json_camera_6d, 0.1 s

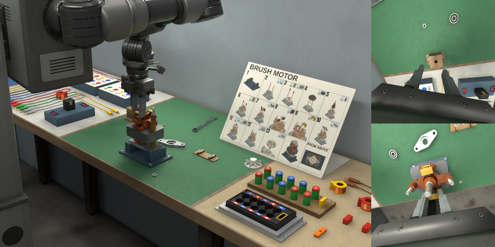R -154 -36 1667, -1 92 39, 72 28 -63, 25. L -182 -160 1991, -1 92 40, -92 15 -37, 45. Base. Camera 1678, 1 -92 -40
{"right": {"position": [-0.154, -0.036, 1.667], "rotation": [0.692, -0.276, 0.668, 0.722, 0.283, -0.631], "gripper": 0.025}, "left": {"position": [-0.182, -0.160, 1.991], "rotation": [0.403, 0.367, -0.838, -0.915, 0.155, -0.372], "gripper": 0.045}, "base": [0.000, 0.000, 0.000]}

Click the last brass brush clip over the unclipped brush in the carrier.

{"right": {"position": [-0.153, -0.031, 1.668], "rotation": [0.691, -0.276, 0.667, 0.722, 0.283, -0.631], "gripper": 0.015}, "left": {"position": [-0.182, -0.160, 1.991], "rotation": [0.403, 0.366, -0.839, -0.915, 0.155, -0.371], "gripper": 0.045}, "base": [0.000, 0.000, 0.000]}
